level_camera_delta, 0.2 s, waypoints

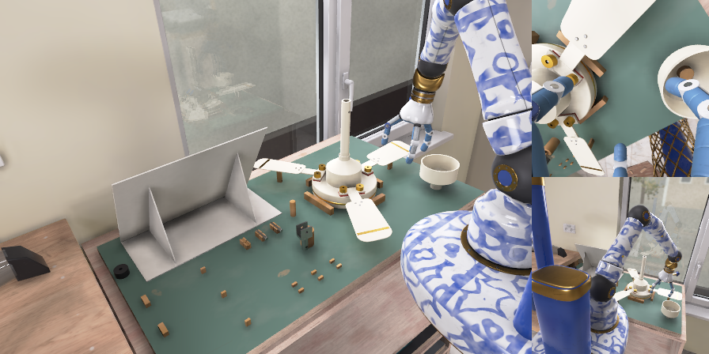R 368 569 1042, -17 98 -2, 76 12 -63, 115, tips 0 -67 147, 56 32 147, -57 33 147. Base. Camera 733, -4 52 85, 100 8 0

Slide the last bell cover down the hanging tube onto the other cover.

R546497501502487491503t500499500i502501500m498501500 B500500500
